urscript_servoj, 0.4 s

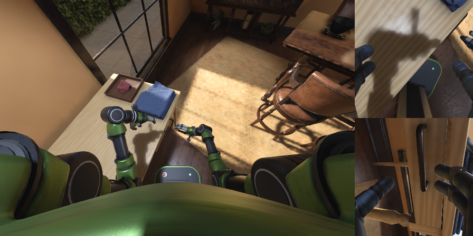R joints -5 -4 77 34 -62 -79, 470 -9 732, 33 90 -29, 10 27 96, 52, tips 0 -35 146, 12 34 147, -12 34 147. L joints 10 -10 140 45 -110 115, 394 196 982, 18 -1 -98, 24 -97 5, 100, tips 0 59 146, 12 -58 147, -12 -58 147. Torso joints 638. Base. Head 0 62. Camera 96 0 1625, 47 0 -88, 0 -100 0
servoj([-0.0911, -0.0778, 1.3419, 0.6018, -1.0734, -1.3728]) # right
rq_move(150) # right
set_thumb([0.000, -0.035, 0.146]) # right
set_index([0.012, 0.034, 0.147]) # right
set_middle([-0.012, 0.034, 0.147]) # right
servoj([0.1735, -0.1660, 2.4470, 0.7881, -1.9131, 2.0012]) # left
rq_move(53) # left
set_thumb([0.000, 0.059, 0.146]) # left
set_index([0.012, -0.058, 0.147]) # left
set_middle([-0.012, -0.058, 0.147]) # left
set_torso([0.638])
set_base([0.000, 0.000, 0.0000])
set_head([-0.0017, 1.0822])

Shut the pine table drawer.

servoj([0.0464, -0.1489, 1.6132, 0.4541, -1.3395, -1.3447]) # right
rq_move(106) # right
set_thumb([0.000, -0.047, 0.146]) # right
set_index([0.012, 0.046, 0.147]) # right
set_middle([-0.012, 0.046, 0.147]) # right
set_index([0.012, -0.057, 0.147]) # left
set_middle([-0.012, -0.057, 0.147]) # left
set_base([0.000, 0.000, -0.0003])
